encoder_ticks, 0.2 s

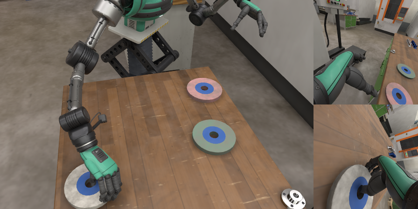R joints -1 51 42 65 62 -56 -62, 376 -762 16, 5 -39 -92, 100 8 3, 50, tips 15 13 124, 20 79 125, 4 77 126, -13 71 122, -28 72 109. L joints 27 21 -15 125 42 -73 52, 501 39 212, 7 -75 -66, -100 -1 -9, 96, tips 15 12 123, 21 -106 124, 4 -106 125, -13 -107 122, -28 -104 102. Torso joints 237. Camera 697 -986 678, -39 63 -67, 85 53 0
2032,2633,2521,2790,2756,1416,1342,50,15,13,124,20,79,125,4,77,126,-13,71,122,-28,72,109,2359,2284,1883,3474,2530,1212,2639,96,15,12,123,21,-106,124,4,-106,125,-13,-107,122,-28,-104,102,237

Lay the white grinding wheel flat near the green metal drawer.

2025,2639,2530,2802,2754,1403,1352,35,17,51,114,20,57,120,5,61,121,-13,65,120,-27,72,109,2358,2285,1884,3476,2531,1212,2639,96,15,12,123,21,-106,124,4,-106,125,-13,-107,122,-28,-104,102,237
